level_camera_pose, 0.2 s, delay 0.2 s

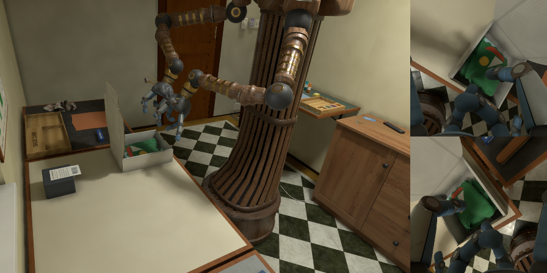R -231 609 1381, -38 86 -33, 72 50 47, 46, tips 0 -45 180, 146 0 157, 0 21 179, 26 0 113. L -142 609 1230, -48 86 -17, -76 -50 -41, 29, tips 0 32 177, 146 0 157, 0 -17 179, 26 0 113. Base. Camera 1568, 4 47 88, 100 -9 0
R442652595462586467572550547046t500500500i500500500m500500500r500500500 L465652557452586483424450459029t500500500i500500500m500500500r500500500 B500500500

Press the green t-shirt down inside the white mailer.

R442652595462586467572550547093t500465503i499500501m500516504r500500499 L465652557452586483424450459030r500500499
